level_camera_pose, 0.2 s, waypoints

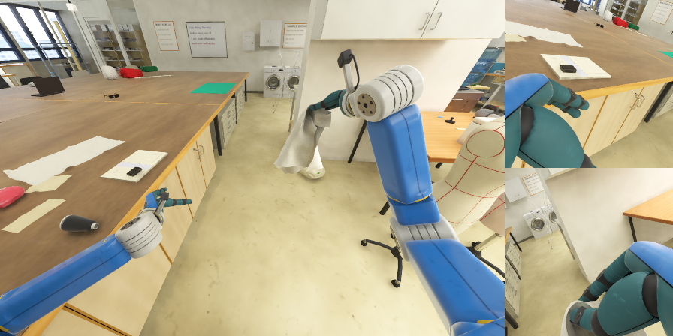R 186 151 507, -59 48 65, 74 0 67, 0, tips 17 41 124, 17 55 125, 6 45 63. L -271 434 420, 38 50 78, 90 0 -44, 96, tips 15 12 123, 21 -106 124, 4 -106 125. Base. Head 0 36. Camera 1403, 0 59 81, 100 0 0
R546538377441548565574500567000t500500500i500500500m500500500 L432609355538550578590500456096t500500500i500500500m500500500 B500500500 E500500

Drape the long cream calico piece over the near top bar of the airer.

Rt500512495i502485494 L432608355538550578590500456096 B509500501
